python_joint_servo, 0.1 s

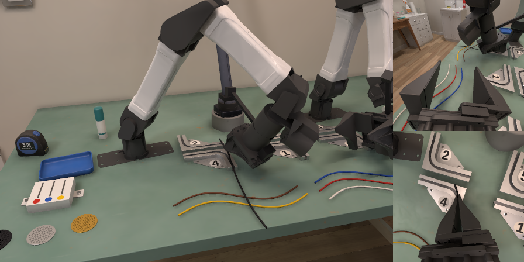R joints 48 32 98 80 75 25, 173 -82 834, -51 -18 -84, -33 94 0, 2. L joints -6 8 153 -20 14 118, 334 154 906, 25 -95 -19, -96 -22 -20, 75. Camera 807 -381 1244, -84 29 -46, 34 94 -3
right.servo_j([0.836, 0.563, 1.704, 1.389, 1.304, 0.429])
right.gripper.move(0.002)
left.servo_j([-0.107, 0.140, 2.673, -0.345, 0.245, 2.052])
left.gripper.move(0.075)

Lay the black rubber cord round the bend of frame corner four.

right.servo_j([0.891, 0.568, 1.692, 1.401, 1.347, 0.366])
right.gripper.move(0.000)
